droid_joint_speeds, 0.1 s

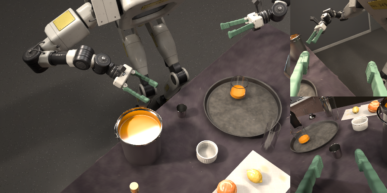R joints 56 72 -11 138 -42 -13 -81, 573 -256 135, 69 61 -39, 62 -78 -13, 72. L joints 84 68 -34 118 -48 54 -142, 455 200 205, -20 -96 -19, -86 26 -43, 124. Torso joints 308. Camera 1684 -681 1585, -59 21 -78, 42 91 -7

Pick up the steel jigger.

[0.53, -0.28, -0.33, 0.07, -0.47, -0.38, 0.32, 0.42, -0.01, 0.01, 0.01, 0.01, 0.01, 0.00, 0.01, 0.00, 0.001]
